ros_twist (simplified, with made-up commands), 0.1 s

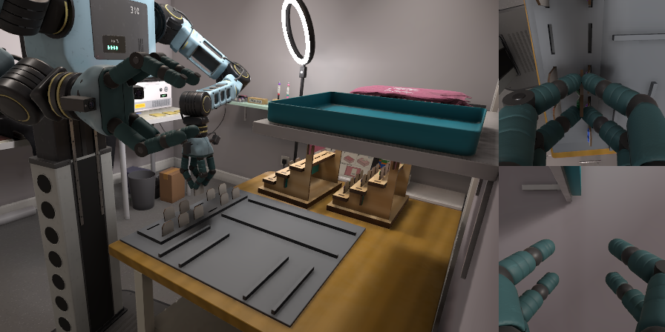R 552 -389 403, 99 14 -1, 1 0 100, 48, tips 18 -32 131, 19 32 131, -19 32 131, -19 -32 131. L 304 58 109, 7 -4 -100, 98 -21 8, 0, tips 19 7 130, 19 -7 130, -19 -7 131, -19 7 131. Base. Camera 785 -735 470, -36 88 -31, 92 40 5

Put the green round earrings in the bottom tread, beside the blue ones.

right_twist: {linear: {x: 0.000, y: 0.000, z: 0.000}, angular: {x: 0.00, y: 0.00, z: 0.00}}
right_gripper: {position: 0.048}
right_thumb: {thumb_x: 0.000, thumb_y: 0.000, thumb_z: 0.000}
right_index: {index_x: 0.000, index_y: 0.000, index_z: 0.000}
right_middle: {middle_x: 0.000, middle_y: 0.000, middle_z: 0.000}
right_ring: {ring_x: 0.000, ring_y: 0.000, ring_z: 0.000}
left_twist: {linear: {x: 0.102, y: 0.239, z: 0.011}, angular: {x: 0.01, y: -0.05, z: -0.03}}
left_gripper: {position: 0.000}
left_thumb: {thumb_x: 0.000, thumb_y: 0.000, thumb_z: 0.000}
left_index: {index_x: 0.000, index_y: 0.000, index_z: 0.000}
left_middle: {middle_x: 0.000, middle_y: 0.000, middle_z: 0.000}
left_ring: {ring_x: 0.000, ring_y: 0.000, ring_z: 0.000}
cmd_vel: {linear: {x: 0.000, y: 0.000}, angular: {z: 0.00}}
